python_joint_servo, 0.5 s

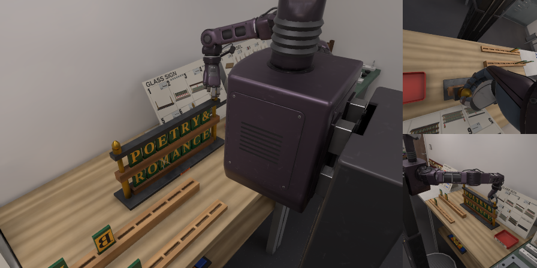R joints 101 63 -120 76 112 -79 -123, 463 -408 242, 26 -31 -92, -58 71 -40, 18, tips 14 25 104, 20 54 105, 5 57 105, -8 36 47, -18 35 43. Torso joints 853. Base. Camera -86 394 729, 50 -65 -58, -80 -60 -1
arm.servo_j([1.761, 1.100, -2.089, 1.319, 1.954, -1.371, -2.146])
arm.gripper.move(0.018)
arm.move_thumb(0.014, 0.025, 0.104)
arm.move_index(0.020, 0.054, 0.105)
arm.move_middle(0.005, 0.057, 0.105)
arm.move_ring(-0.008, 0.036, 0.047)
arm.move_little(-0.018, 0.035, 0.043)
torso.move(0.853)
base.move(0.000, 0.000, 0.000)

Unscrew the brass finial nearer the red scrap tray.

arm.servo_j([1.830, 1.074, -2.194, 1.365, 1.887, -1.415, -2.666])
arm.gripper.move(0.003)
arm.move_thumb(0.014, 0.046, 0.096)
arm.move_index(0.018, 0.043, 0.101)
arm.move_middle(0.005, 0.047, 0.101)
arm.move_ring(-0.008, 0.035, 0.048)
torso.move(0.852)
